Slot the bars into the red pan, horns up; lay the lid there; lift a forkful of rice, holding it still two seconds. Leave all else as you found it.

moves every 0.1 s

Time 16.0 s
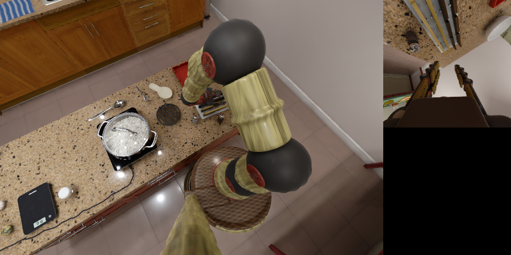C569 R546691372567564538486461591044e521552305

R503498503510514508500
R503498503510514509500
R502498503510514509500
R502497503510514508500
R502498503509514508500
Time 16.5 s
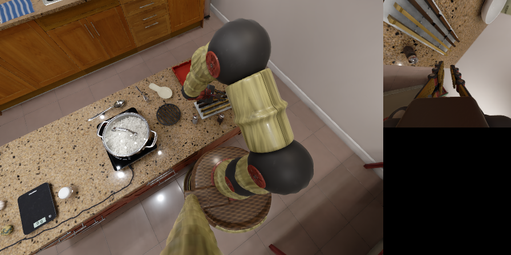C569 R546691374566568532520443580018e523552305

R501498503509514508500
R501498504510515508500
R501498504510515507500
R502498504510514507500
R501499504510514508500
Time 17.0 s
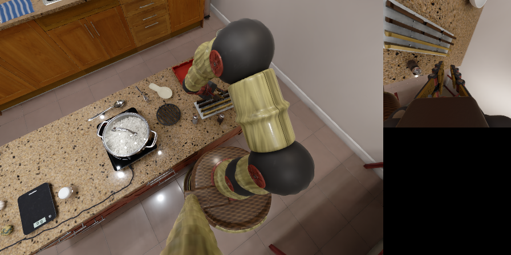C569 R546690377564572527548435559018e525552306

R501498504510515508500
R501498505509515507500
R501498505509515507500
R500498506510515507500
R500498505510515507500
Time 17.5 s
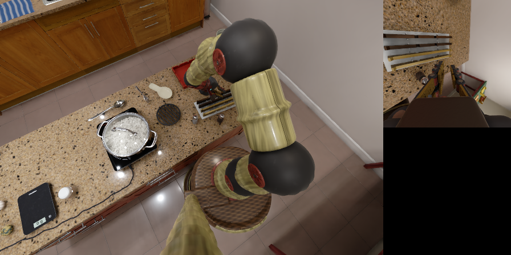C569 R546690380562576522569435530018e526553307

R500498505509515507500
R500498506509515507500
R500498506510515507500
R500498506510515507500
R500498506509515507500
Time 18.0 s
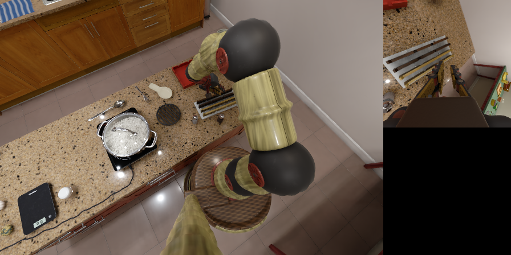C569 R545690384558580519581442497018e528553307

R500498507509515507500
R500498507509515507500
R500498508509515507500
R500498508509516506500
R500498508509516506500
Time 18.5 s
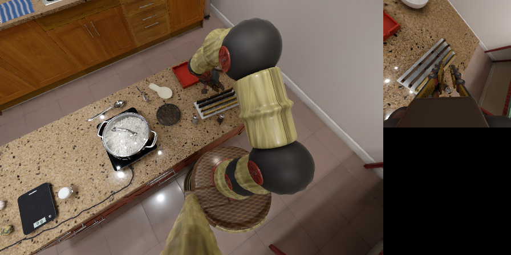C569 R544690388553583516582455464018e529554309

R500498508509516507500
R500498508509515507500
R499498508509515507500
R499498509509516506500
R500498510508516506500
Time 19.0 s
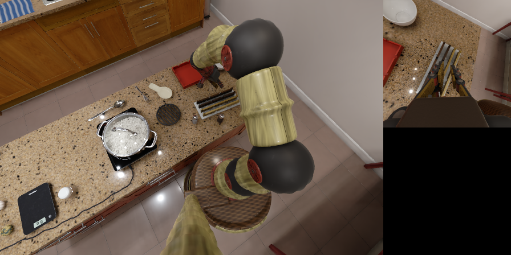C569 R543690394548587515571473435018e531555310

R500498510508516507500
R500498510509516507500
R500498509509516506500
R500497510508515506500
R500497509507514506500
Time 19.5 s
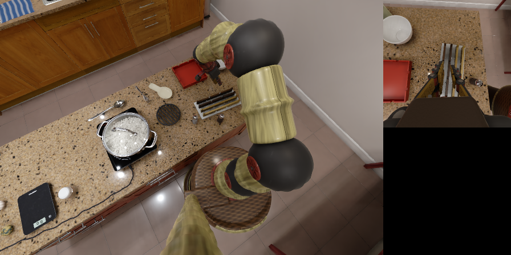C569 R543689399542590515550491414018e532556312

R500498508506512505500
R500499505505509504500
R501499502503505502500
R501498500502502501500
hold
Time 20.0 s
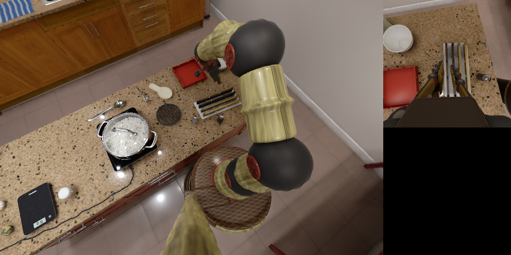C569 R542689402539590516539499408018e533557312

hold
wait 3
R502498499
R503497498
hold
hold
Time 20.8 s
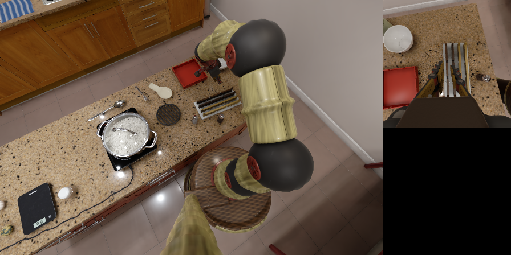C569 R543689401539590517540500408018e533557312

hold
hold
R501500499
R502505499e499508505
R502512499e499516505
R501520499e499522506
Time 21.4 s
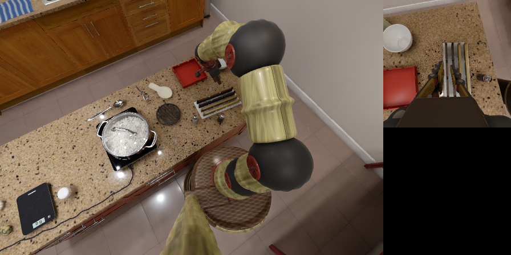C569 R543690402539590516540499408018e533557313

R501522499e499523506
R501519499e499522505
R501517499e499521504
R501515499e499520504
R501514499e499519504
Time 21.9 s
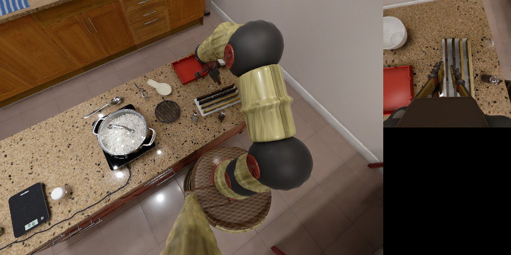C569 R543691402539590516540499408018e533558313

R501514499e500519504
R502515499e499519504
R502514499e500518504
R501513499e499518504
R501514499e499518504
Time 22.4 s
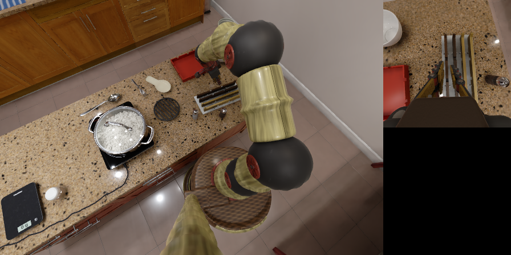C569 R543691402539590516540499408018e533558313

R501514499e499518504
R501510499e500516502
Re501511500
hold
hold
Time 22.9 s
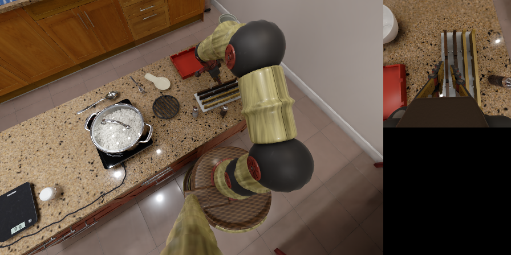C569 R543689402539590517540500408018e533557312

hold
hold
R502502499
R502505500
R502510500
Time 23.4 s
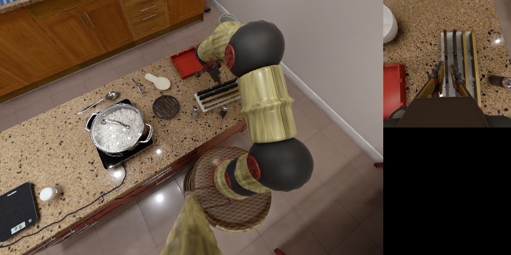C569 R543691402539590516540499408018e533558313

R502514501
R502519500
R501521500
R501519499
R501515499501500501482
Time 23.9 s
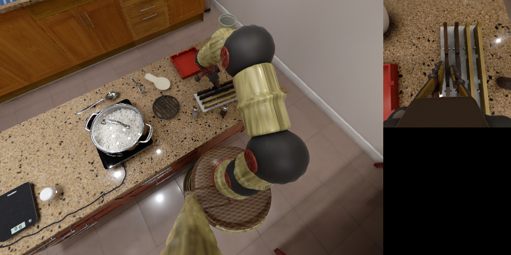C569 R543701402540590516539499408018e532563318

R501510499
R502506498
R501502499
hold
R501499499
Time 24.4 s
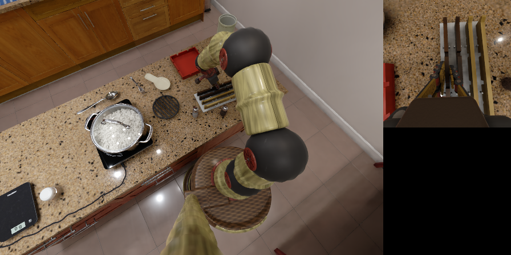C569 R543705402539591517539500408011e532565319

hold
hold
hold
R501494499
R501488499
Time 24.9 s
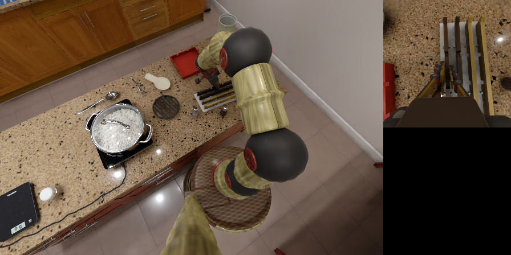C569 R543704402539591517540500408010e532565319

R501478499
R501470499
R498461503
R495458507
R489461514499499500500
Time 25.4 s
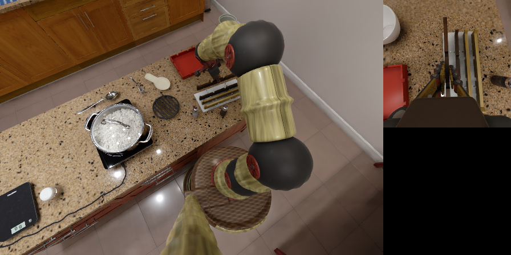C569 R542688404539591517540501408010e533557313

R483467521
R476475530500499500500
R471484535501499500500
R468493538501498500500
R467498540
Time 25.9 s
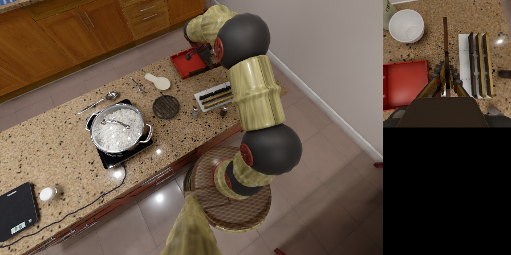C569 R528677420538591517542500409010e527560321

R467499541502498501500
R467499540502498501500
R467500540502498501500
R467502540502498501500
R468507539502498501500
